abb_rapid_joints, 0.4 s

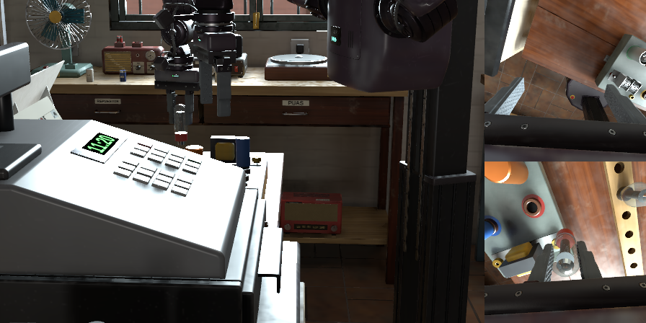R joints 113 51 -119 112 -75 10 94, 448 -237 176, 0 0 -100, 81 -59 0, 31. L joints -35 143 34 96 -70 38 134, 508 299 314, 0 0 -100, -2 -100 0, 110. Torso joints 807. Base. Camera 852 1579 561, -28 -92 -26, -96 29 0
T_ROB_R: MoveAbsJ [113.4,51.2,-118.8,111.5,-75.1,9.8,94.2], vmax, fine, tool0;
T_ROB_R: g_MoveTo 31.0;
T_ROB_L: MoveAbsJ [-35.2,142.6,33.9,96.1,-69.8,38.4,133.5], vmax, fine, tool0;
T_ROB_L: g_MoveTo 110.0;
Set_torso [806.7];
Set_base [0.0,0.0,0.0];

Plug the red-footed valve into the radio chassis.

T_ROB_R: MoveAbsJ [113.8,41.6,-118.4,115.4,-71.1,10.9,107.4], vmax, fine, tool0;
T_ROB_R: g_MoveTo 19.0;
T_ROB_L: MoveAbsJ [-35.3,142.5,34.0,96.2,-69.7,38.3,133.7], vmax, fine, tool0;
